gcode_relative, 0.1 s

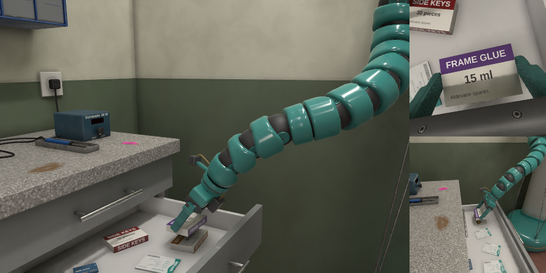R 629 -273 67, 42 -41 -81, -71 -71 -1, 98. Camera 813 537 449, -27 -94 -19, -96 28 0

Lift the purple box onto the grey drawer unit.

G91 G1 X5.1 Y0.1 Z21.0 A-0.2 B0.5 C-0.4 S96.1
